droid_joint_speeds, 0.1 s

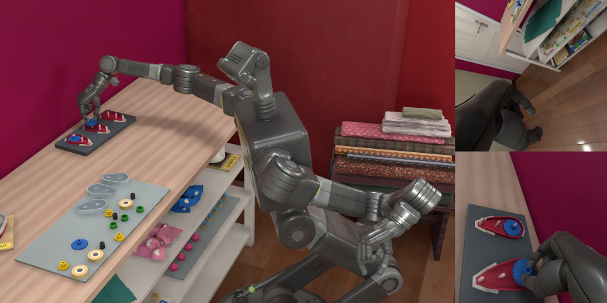R joints 97 61 -78 39 106 -67 -43, 600 -586 880, 0 0 -100, 95 30 0, 2, tips 15 35 124, 16 61 125, 6 44 66, -10 41 59, -22 41 54. L joints -51 -6 130 117 118 -110 -85, -121 463 921, 11 40 -91, -97 26 0, 12, tips 15 -27 124, 16 -65 126, 7 -44 74, -10 -40 66, -21 -39 59. Torso joints 182. Base. Camera 401 1533 1941, -13 -85 -51, -99 16 -1

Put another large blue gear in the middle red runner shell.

[-0.10, 0.02, 0.02, 0.03, 0.03, 0.07, -0.03, 1.00, 0.000, 0.000, 0.000, 0.000, 0.000, 0.000, 0.000, 0.000, 0.000, 0.000, 0.000, 0.000, 0.000, 0.000, 0.000, 0.00, 0.00, 0.00, 0.00, 0.00, 0.00, 0.00, 0.88, 0.000, 0.000, 0.000, 0.000, 0.000, 0.000, 0.000, 0.000, 0.000, 0.000, 0.000, 0.000, 0.000, 0.000, 0.000, 0.000, 0.000, 0.000, 0.00]
